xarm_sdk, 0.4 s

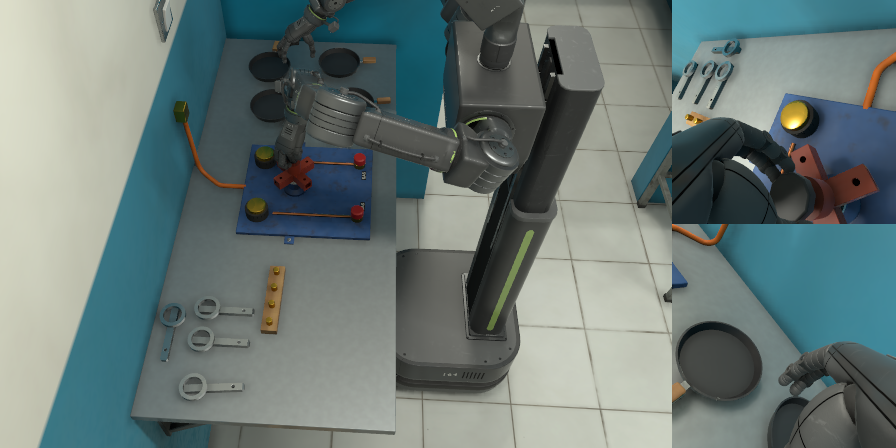R 502 -395 117, 0 0 -100, 97 26 0, 68, tips 13 -1 105, 20 80 105, 5 80 105, -8 34 55, -18 33 50. L 483 -9 129, -15 -23 -96, -50 -82 27, 39, tips 12 -14 104, 20 -65 105, 5 -65 105, -8 -34 56, -18 -32 50. Base. Camera 321 1041 1279, 3 -59 -81, -100 -5 0
right.set_servo_cartesian([502.1, -394.7, 117.0, 179.8, -0.1, 104.8])
right.set_gripper_position(715)
right.move_thumb(12.8, -0.8, 104.5)
right.move_index(19.7, 79.6, 105.4)
right.move_middle(5.1, 79.6, 105.2)
right.move_ring(-8.2, 33.8, 55.3)
right.move_little(-17.7, 32.8, 50.4)
left.set_servo_cartesian([482.5, -8.6, 129.3, 164.2, 0.2, -31.4])
left.set_gripper_position(412)
left.move_thumb(12.4, -13.7, 104.5)
left.move_index(20.3, -65.2, 104.8)
left.move_middle(4.8, -65.5, 105.0)
left.move_ring(-8.4, -33.6, 55.5)
left.move_little(-18.3, -32.3, 49.9)
base.move(0.0, 0.0, 0.0)

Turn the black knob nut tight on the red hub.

right.set_servo_cartesian([502.1, -394.5, 117.1, 179.8, -0.1, 104.8])
right.set_gripper_position(714)
right.move_thumb(12.9, -1.1, 104.5)
right.move_index(19.7, 79.7, 105.3)
right.move_middle(5.2, 79.3, 105.2)
right.move_ring(-8.2, 33.8, 55.1)
right.move_little(-17.5, 32.8, 50.6)
left.set_servo_cartesian([482.6, -8.6, 129.2, 164.2, 0.3, -31.6])
left.set_gripper_position(330)
left.move_thumb(12.4, -18.7, 104.5)
left.move_index(20.3, -60.2, 104.8)
left.move_middle(5.8, -60.5, 105.0)
left.move_ring(-8.4, -33.9, 54.9)
left.move_little(-18.0, -32.3, 49.4)
